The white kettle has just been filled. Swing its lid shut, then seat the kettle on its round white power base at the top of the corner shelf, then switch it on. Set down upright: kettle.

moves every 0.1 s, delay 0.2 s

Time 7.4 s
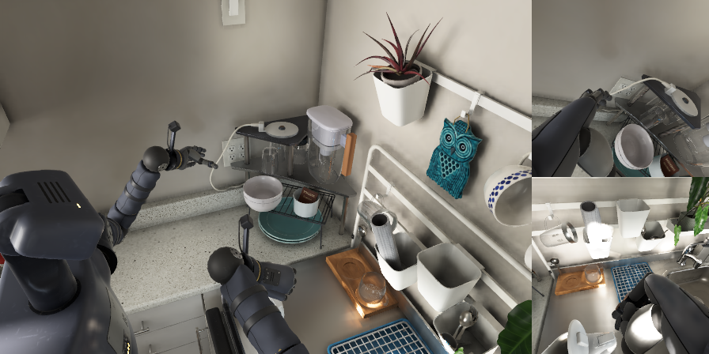C536 R508689400507584554598505479000t521544581i517548625m506543574r490540566l478539560e515656309 L457675507584548525539477411096t515537606i521370607m504370608r487369605l470376585e376710460

R500500499 L502551488504496508500e484514476
L505550483505497507500e487514476
L509547478506497506500e492514477
L512544473506498504500e496514477
L514539467506499502500e497515475
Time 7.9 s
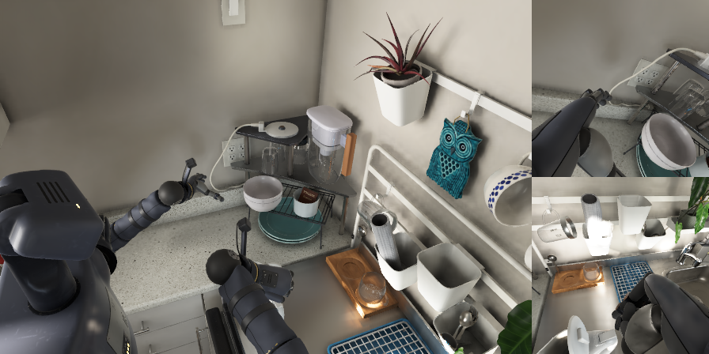C536 R508691401508585553598504478000t521544581i517548625m506543574r490540566l478539560e515657310 L458703501574558535548491413096t515537606i521370607m504370608r487369605l470376585e368718448

L513535462507501501500e497514473
L510531458507503499500e492512472
L507528456507505498500e486508471
L504524454506507496500e481503471
L503521452505509495500e477499472
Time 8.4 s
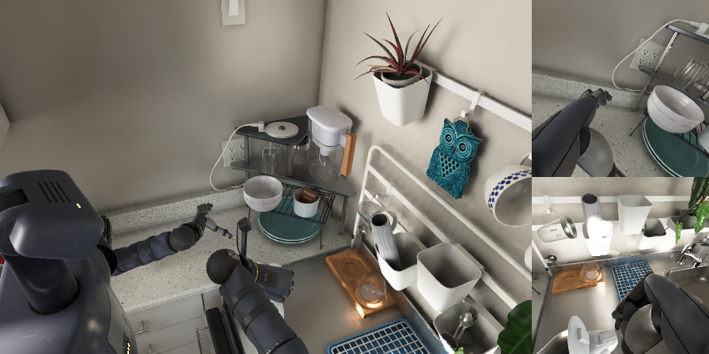C536 R508692401508585553598504478000t521544581i517548625m506543574r490540566l478539560e515657310 L464723481573554541547503412096t515537606i521370607m504370608r487369605l470376585e364725433

L502516450504512493500e475495476
L503512450503514492500e475492481
L505507451501515491500e479491486
L508503452500515490500e484492491
L513499455499516490500e491495495
